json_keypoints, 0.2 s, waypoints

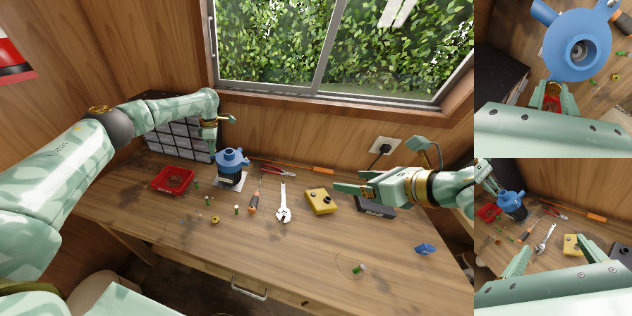R 486 -187 251, 56 51 -65, 67 -74 0, 90. L 602 277 159, -1 0 -100, -95 -32 1, 28. Base. Head 17 41. Camera 129 25 577, 72 22 -66, 29 -96 0
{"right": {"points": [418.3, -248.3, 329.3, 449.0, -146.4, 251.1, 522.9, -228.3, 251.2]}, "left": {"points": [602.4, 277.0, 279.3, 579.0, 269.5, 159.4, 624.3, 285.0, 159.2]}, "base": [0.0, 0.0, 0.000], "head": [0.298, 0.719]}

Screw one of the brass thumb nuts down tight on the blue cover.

{"right": {"points": [418.0, -248.4, 329.4, 448.7, -146.5, 251.2, 522.6, -228.4, 251.3]}, "left": {"points": [601.9, 276.4, 279.7, 581.3, 279.0, 159.8, 621.2, 274.8, 159.6]}}
